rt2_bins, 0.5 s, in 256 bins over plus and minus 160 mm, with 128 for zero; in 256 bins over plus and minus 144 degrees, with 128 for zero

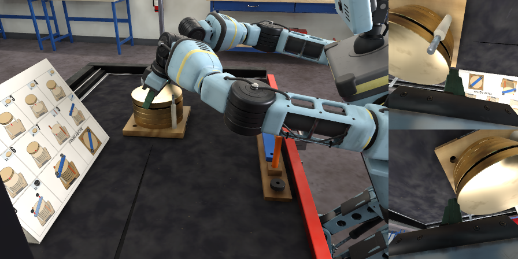R 724 -85 119, 46 -1 -89, -3 100 -2, 0. L 723 103 118, 46 0 -89, -2 100 0, 0. Base. Camera 353 901 528, 23 -83 -50, -97 -26 -1

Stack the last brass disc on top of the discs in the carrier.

0 129 122 116 127 129 127 255 129 133 116 129 129 129 255 128 128 128
